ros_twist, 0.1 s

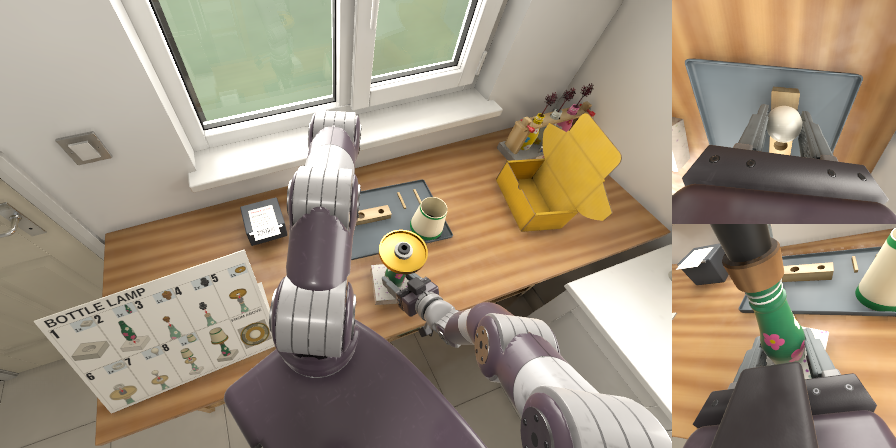R 362 245 71, 16 87 -47, 98 -18 -1, 54. L 389 513 58, 0 0 -100, 53 85 0, 43. Base. Head 50 56. Camera -11 58 905, 36 43 -83, 76 -64 0

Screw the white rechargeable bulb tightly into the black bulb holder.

right_twist: {linear: {x: 0.000, y: 0.000, z: 0.000}, angular: {x: 0.00, y: 0.00, z: 0.00}}
right_gripper: {position: 0.043}
left_twist: {linear: {x: 0.002, y: -0.005, z: 0.127}, angular: {x: 0.00, y: -0.05, z: 0.13}}
left_gripper: {position: 0.038}
cmd_vel: {linear: {x: 0.000, y: 0.000}, angular: {z: 0.00}}
head: {pan: 0.00, tilt: 0.00}
